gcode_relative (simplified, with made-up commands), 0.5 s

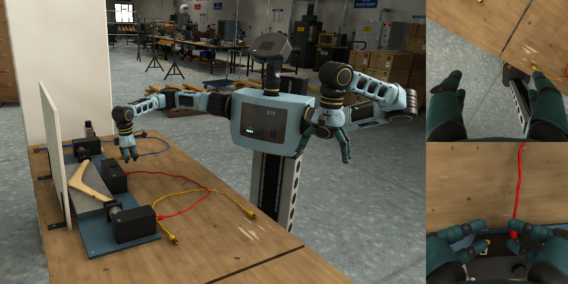R 349 -511 865, -8 5 -100, 54 84 0, 28, tips 19 -22 109, 19 22 109, -19 22 109, -19 -22 109. L 395 307 1121, 0 0 -100, 0 -100 0, 112, tips 19 66 131, 19 -66 131, -19 -66 131, -19 66 131. Base. Camera 1346 497 1466, -81 -48 -34, -52 85 4

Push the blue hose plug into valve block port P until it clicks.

T1 G91 G1 X-92.6 Y-101.4 Z-3.1 A-1.3 B-2.6 C6.9 S27.6
T2 G91 G1 X-0.3 Y-0.3 Z0.2
